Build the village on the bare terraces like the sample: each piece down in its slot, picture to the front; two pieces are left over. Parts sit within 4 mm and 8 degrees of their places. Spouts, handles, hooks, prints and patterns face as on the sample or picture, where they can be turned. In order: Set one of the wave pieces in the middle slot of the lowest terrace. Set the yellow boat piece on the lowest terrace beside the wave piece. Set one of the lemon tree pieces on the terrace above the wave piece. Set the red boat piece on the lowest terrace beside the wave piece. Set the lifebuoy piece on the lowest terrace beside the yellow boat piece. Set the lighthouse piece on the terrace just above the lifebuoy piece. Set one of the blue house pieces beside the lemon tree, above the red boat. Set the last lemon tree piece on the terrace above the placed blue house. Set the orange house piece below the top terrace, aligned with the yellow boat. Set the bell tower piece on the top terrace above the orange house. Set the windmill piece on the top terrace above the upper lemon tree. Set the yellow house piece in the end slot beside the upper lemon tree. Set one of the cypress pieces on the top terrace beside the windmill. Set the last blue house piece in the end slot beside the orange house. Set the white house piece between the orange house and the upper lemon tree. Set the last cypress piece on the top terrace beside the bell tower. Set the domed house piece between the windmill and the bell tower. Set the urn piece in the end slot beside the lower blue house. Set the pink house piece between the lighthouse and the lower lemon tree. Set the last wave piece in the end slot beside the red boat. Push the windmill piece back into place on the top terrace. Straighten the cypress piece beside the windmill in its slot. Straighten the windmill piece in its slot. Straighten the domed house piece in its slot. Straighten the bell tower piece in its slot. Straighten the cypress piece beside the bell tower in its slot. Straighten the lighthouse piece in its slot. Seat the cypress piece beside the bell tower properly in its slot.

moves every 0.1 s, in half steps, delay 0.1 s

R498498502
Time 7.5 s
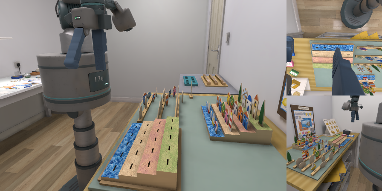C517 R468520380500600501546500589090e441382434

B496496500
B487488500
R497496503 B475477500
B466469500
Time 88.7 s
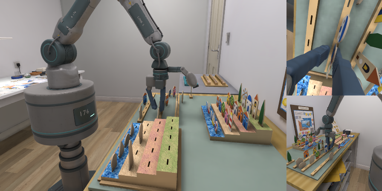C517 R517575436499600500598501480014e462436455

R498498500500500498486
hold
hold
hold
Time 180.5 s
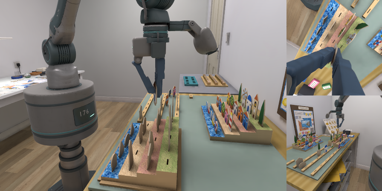C517 R508541370499600502600501506002e446435429

R498598500498538498500
R498582502500528498500
R498558502500516498500
R498538502
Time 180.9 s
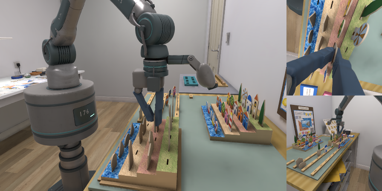C517 R508560369499600501598501480002e451442424

R498516502
R499506504
hold
hold
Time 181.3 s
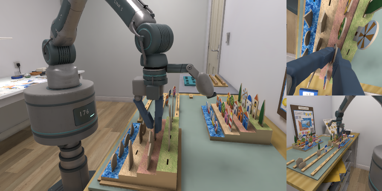C517 R508564369500600501598500479002e452444422

hold
hold
R501496504
R501496506
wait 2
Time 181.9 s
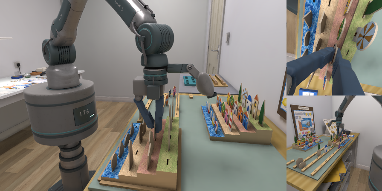C517 R508564369500600501598500479002e452444423

hold
R498500502
R497502503
R497508503
R498514502
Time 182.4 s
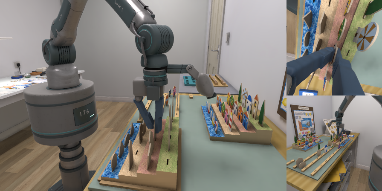C517 R508565369500600501598500479002e452444423

R498516502
R498514502
R498506502
hold
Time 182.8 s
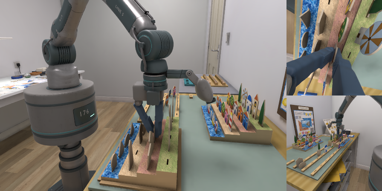C517 R508568369500600501598500479002e453446422

hold
R498500502500500500510
R498500502500500500503
R500490502
R502476502
R504446501
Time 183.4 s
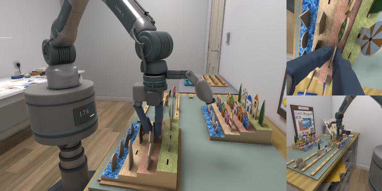C517 R508568369500600501598500479008e453446422

R503416503
R508400517
R515406540
R527428568500500502506
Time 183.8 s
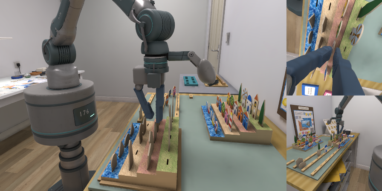C517 R509554370500600501598500479008e450440426

R536454591
R541476606
R542490610500500500500
R542494610
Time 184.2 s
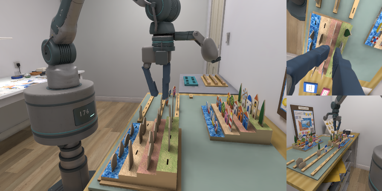C517 R516543386499600500598501479014e449433436

R544496609
R544496609
R542496612
R542496610
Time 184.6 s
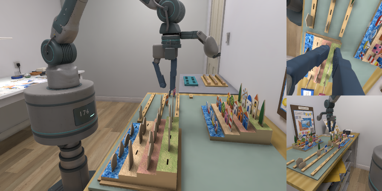C517 R524543408499600500598501479014e452430447

R544496609
R541502608
R541510608
R536524594
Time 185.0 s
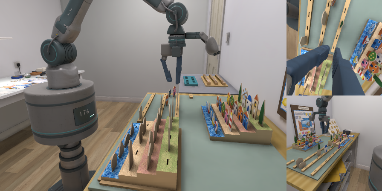C517 R533543431499600500598501479014e456430457

R528540574
R516544546
R507540521
R501524504
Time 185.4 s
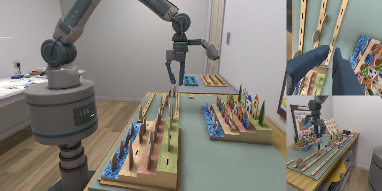C517 R539550446499600500598501479014e462434463

R498510498
hold
hold
hold
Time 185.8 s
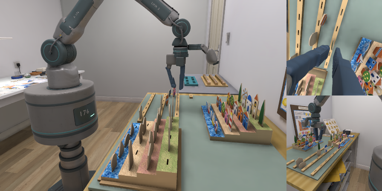C517 R540554447499600500598501479014e464435463

hold
hold
R495498497
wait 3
R498508498500498500500
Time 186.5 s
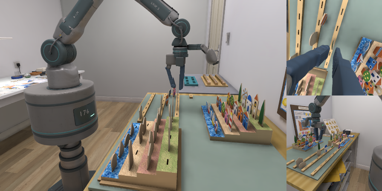C517 R540554447499600500598501479014e463435463

R498522498
R498540500500498500500
R496550501
R494554501
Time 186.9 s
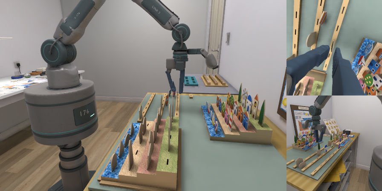C517 R540560447499600500598501481014e465437462

R494550499
R494534499
R494516499
R494502501
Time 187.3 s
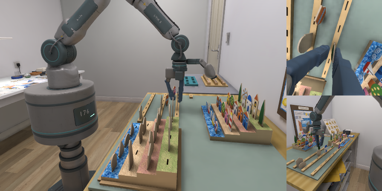C517 R539569447499600500598501481014e470441461

hold
R498498500
R498498498500500500486
hold
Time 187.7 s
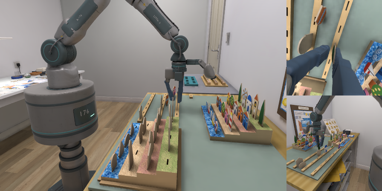C517 R539569447499600500598501481014e470441461

hold
hold
hold
hold
R498496500
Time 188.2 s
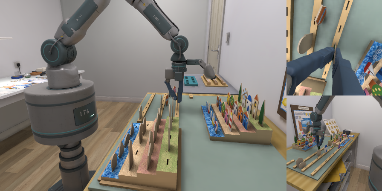C517 R539569447499600500598501481002e470441461

R498488500
R498478500
R498466500
R498462500
R498472498
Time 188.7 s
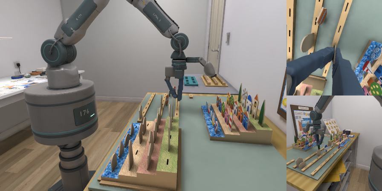C517 R539566447499600500598501481002e468440462

hold
hold
hold
R498476500
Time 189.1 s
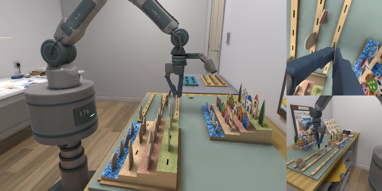C517 R539563447499600500598501481002e467438462

R498452498
R496420491
R492404479
R488394462
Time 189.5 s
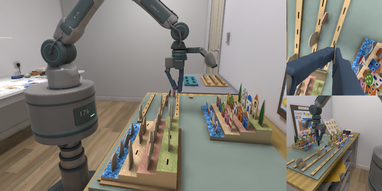C517 R538555446499600500598501481002e463435462

R484400444
R479416423
R476436407
R471456394
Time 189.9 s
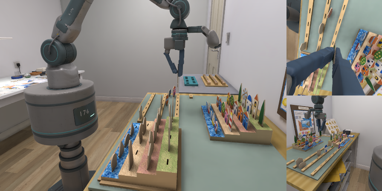C517 R536535436499600500598501481002e454428459

R470470390
R470478388
R472478387
R470478386
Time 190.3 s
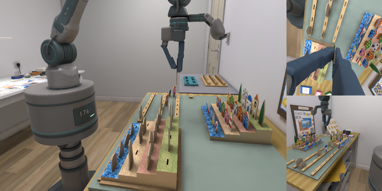C517 R531528414499600501598501481002e451428451

R470478388
R470478388
R470480390
R470480388
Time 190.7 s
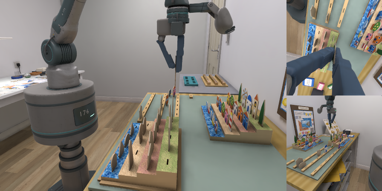C517 R525524391499600501598501481002e450432440

R470478390498502500500
R470478390
R470482390
R473496391
